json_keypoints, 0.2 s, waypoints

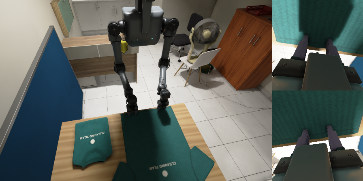R 502 -184 795, 0 -1 -100, 1 -100 1, 50. L 501 97 795, 0 0 -100, 0 -100 0, 49. Base. Camera 1140 -281 1838, -65 13 -75, 19 98 1
{"right": {"points": [501.8, -183.6, 914.7, 501.9, -149.2, 794.5, 502.6, -219.2, 794.9]}, "left": {"points": [501.0, 97.4, 915.0, 501.0, 62.4, 795.1, 501.2, 131.4, 794.8]}, "base": [0.0, 0.0, 0.000]}

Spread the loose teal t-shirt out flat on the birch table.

{"right": {"points": [502.1, -183.7, 912.9, 502.3, -149.3, 792.7, 503.0, -219.4, 793.1]}, "left": {"points": [500.2, 97.6, 912.9, 500.4, 62.7, 793.1, 500.6, 131.7, 792.8]}}
